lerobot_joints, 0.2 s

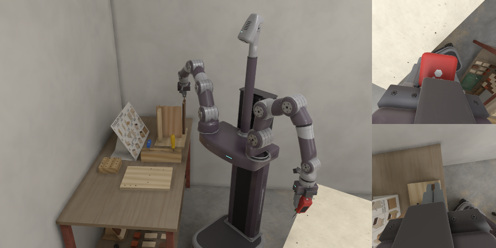R joints 111 30 15 78 -18 33 35, -178 -693 1079, -31 -33 -89, -73 68 1, 6. L joints 84 4 47 107 0 23 -34, 89 479 943, 0 0 -100, 77 -64 0, 46. Torso joints 749. Base. Camera 1192 934 1908, -58 -68 -45, -76 65 0
{"right_j1.pos": 111.3, "right_j2.pos": 30.0, "right_j3.pos": 14.9, "right_j4.pos": 78.0, "right_j5.pos": -18.4, "right_j6.pos": 33.1, "right_j7.pos": 34.8, "right_grip.pos": 6, "left_j1.pos": 84.3, "left_j2.pos": 4.1, "left_j3.pos": 46.8, "left_j4.pos": 106.5, "left_j5.pos": 0.5, "left_j6.pos": 22.5, "left_j7.pos": -34.3, "left_grip.pos": 49, "t1.pos": 748.5, "forward.pos": 0.0, "left.pos": 0.0, "turn_left.pos": 0.0}

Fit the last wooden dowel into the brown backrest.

{"right_j1.pos": 111.3, "right_j2.pos": 30.0, "right_j3.pos": 15.1, "right_j4.pos": 78.2, "right_j5.pos": -18.6, "right_j6.pos": 32.8, "right_j7.pos": 35.0, "right_grip.pos": 0, "left_j1.pos": 84.3, "left_j2.pos": 3.9, "left_j3.pos": 46.8, "left_j4.pos": 106.6, "left_j5.pos": 0.5, "left_j6.pos": 22.6, "left_j7.pos": -34.4, "left_grip.pos": 38, "t1.pos": 748.6, "forward.pos": 0.0, "left.pos": 0.0, "turn_left.pos": 0.0}
